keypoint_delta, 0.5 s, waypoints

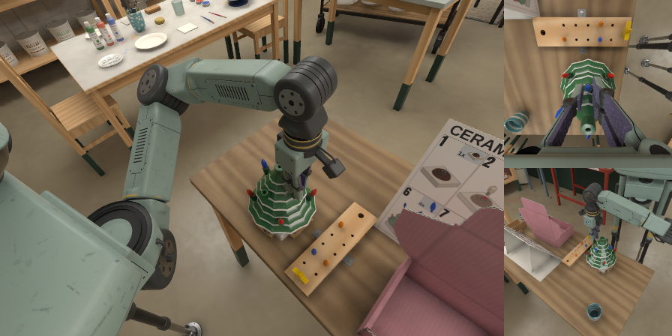R 47 469 317, -1 100 1, -76 0 -65, 15. Base. Camera 650, -9 78 62, 99 11 0

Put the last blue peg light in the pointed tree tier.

R516504466503499503496499497 B500500500
